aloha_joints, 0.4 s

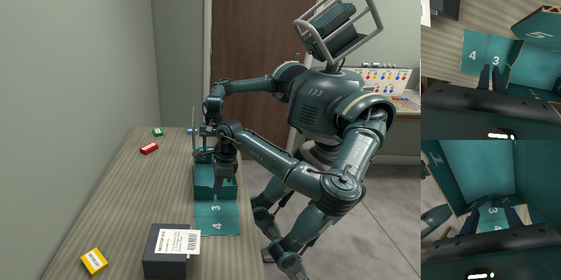R joints 73 35 -77 107 78 -97 -7, 426 -117 81, 0 1 -100, 97 -23 0, 53. L joints 75 40 -72 101 75 -95 45, 489 165 110, 13 -3 -99, -22 -98 0, 8. Torso joints 350. Base. Camera 682 750 635, -24 -84 -49, -97 26 2
[1.304, 0.696, -1.253, 1.765, 1.302, -1.655, 0.792, 0.08, 1.279, 0.613, -1.336, 1.870, 1.363, -1.690, -0.124, 0.48, 0.350, 0.000, 0.000, 0.000]

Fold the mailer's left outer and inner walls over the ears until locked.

[1.285, 0.794, -1.243, 1.594, 1.367, -1.694, 0.535, 0.00, 1.265, 0.612, -1.347, 1.847, 1.358, -1.678, -0.148, 0.50, 0.350, 0.000, 0.000, 0.000]
